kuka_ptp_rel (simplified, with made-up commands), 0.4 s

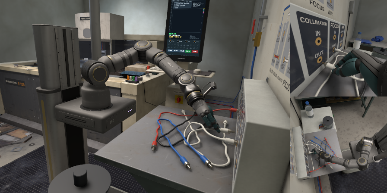R joints -62 67 -71 103 12 17 115, 604 -50 44, 67 -8 -74, 4 -99 15, 0, tips 14 32 105, 13 48 106, 5 38 54. Torso joints 505. Base. Camera 633 -671 318, -41 87 -28, 90 44 3

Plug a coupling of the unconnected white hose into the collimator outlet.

PTP_REL {A1 -0.10, A2 -0.98, A3 -0.69, A4 -0.80, A5 -0.40, A6 1.26, A7 -0.66}
